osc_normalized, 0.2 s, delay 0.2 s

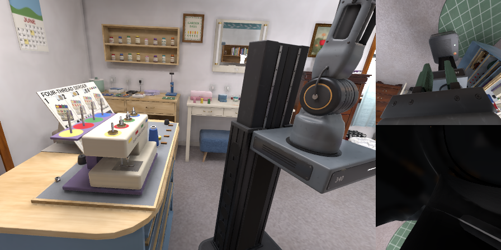R 387 47 311, 0 0 -100, 0 -100 0, 28. Base. Camera 396 -589 406, -86 38 -33, 39 92 5

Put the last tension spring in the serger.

[0.001, -0.002, 0.001, 0.000, 0.000, 0.000, 0.41, 0.069, -0.002, -0.099]
